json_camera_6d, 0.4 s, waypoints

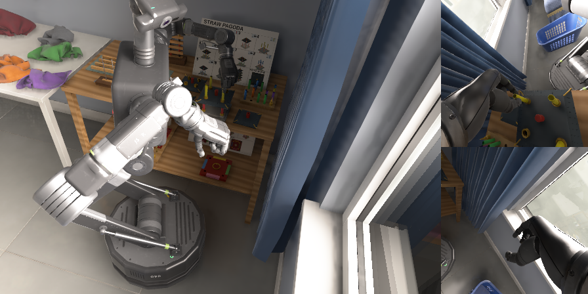R -24 12 884, -8 71 70, 98 -9 20, 23, tips 15 20 125, 15 73 125, 7 44 74, -10 40 66, -22 39 59. L 15 -261 1457, -8 71 70, -26 -69 68, 1, tips 15 -36 125, 16 -58 126, 7 -45 64, -10 -42 57, -22 -41 52. Base. Camera 1757, 8 -71 -70
{"right": {"position": [-0.024, 0.012, 0.884], "rotation": [-0.205, -0.696, 0.688, 0.976, -0.090, 0.200], "gripper": 0.023, "thumb": [0.015, 0.020, 0.125], "index": [0.015, 0.073, 0.125], "middle": [0.007, 0.044, 0.074], "ring": [-0.010, 0.040, 0.066], "little": [-0.022, 0.039, 0.059]}, "left": {"position": [0.015, -0.261, 1.457], "rotation": [-0.963, 0.125, -0.237, -0.256, -0.691, 0.676], "gripper": 0.001, "thumb": [0.015, -0.036, 0.125], "index": [0.016, -0.058, 0.126], "middle": [0.007, -0.045, 0.064], "ring": [-0.010, -0.042, 0.057], "little": [-0.022, -0.041, 0.052]}, "base": [0.000, 0.000, 0.000]}

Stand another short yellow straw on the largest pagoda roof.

{"right": {"position": [-0.024, 0.012, 0.884], "rotation": [-0.205, -0.697, 0.687, 0.976, -0.090, 0.200], "gripper": 0.023, "thumb": [0.015, 0.020, 0.125], "index": [0.015, 0.074, 0.125], "middle": [0.007, 0.044, 0.074], "ring": [-0.010, 0.040, 0.066], "little": [-0.021, 0.039, 0.059]}, "left": {"position": [0.016, -0.264, 1.454], "rotation": [-0.963, 0.125, -0.238, -0.256, -0.691, 0.676], "gripper": 0.005, "thumb": [0.015, -0.033, 0.125], "index": [0.016, -0.061, 0.126], "middle": [0.007, -0.044, 0.064], "ring": [-0.010, -0.042, 0.057], "little": [-0.021, -0.041, 0.053]}, "base": [0.000, 0.000, 0.000]}
